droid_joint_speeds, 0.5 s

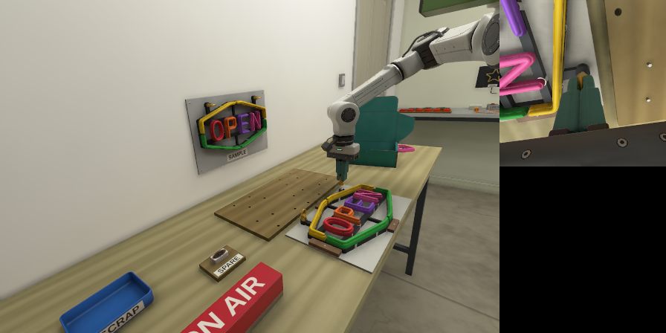R joints 67 94 -120 109 -97 60 -45, 692 -118 57, 0 -1 -100, 100 -3 0, 4. Torso joints 512. Base. Camera 391 653 396, 66 -67 -33, -73 -68 -9

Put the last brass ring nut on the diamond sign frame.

[0.00, -0.02, -0.02, -0.02, -0.01, -0.01, 0.00, 1.00, 0.000, 0.000, 0.000, 0.000]
